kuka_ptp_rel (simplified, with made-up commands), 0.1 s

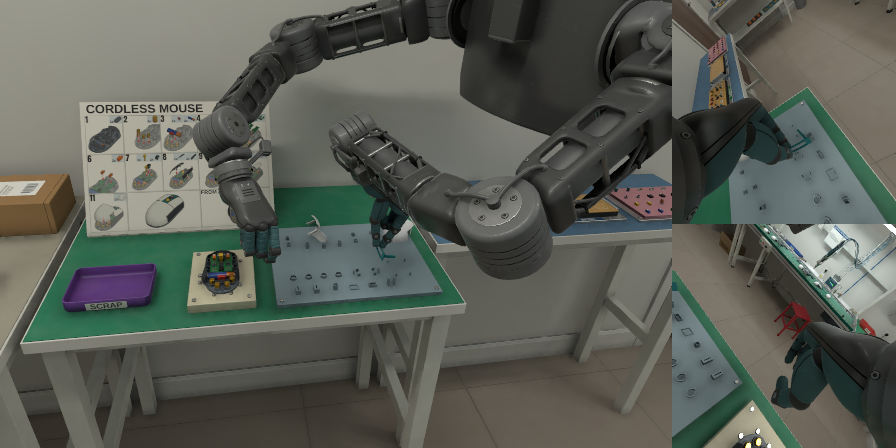R joints 71 35 -91 85 110 -51 -64, 519 -52 114, 3 6 -100, -14 99 5, 13, tips 17 27 106, 18 67 108, 6 43 74, -10 40 66. L joints 55 7 -89 99 79 -98 -100, 268 -63 83, 20 -4 -98, 95 -24 21, 0, tips 15 -41 125, 17 -54 126, 6 -44 70, -10 -41 62. Torso joints 423. Base. Camera 727 615 587, -40 -77 -50, -90 44 5

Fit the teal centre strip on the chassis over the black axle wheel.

R: PTP_REL {A1 -0.01, A2 0.03, A3 -0.01, A4 0.06, A5 -0.02, A6 0.02, A7 0.03}
R: GRIP(12.6)
L: GRIP(0.1)
SET_base({forward 21.4, left -6.3, turn_left 0.02})
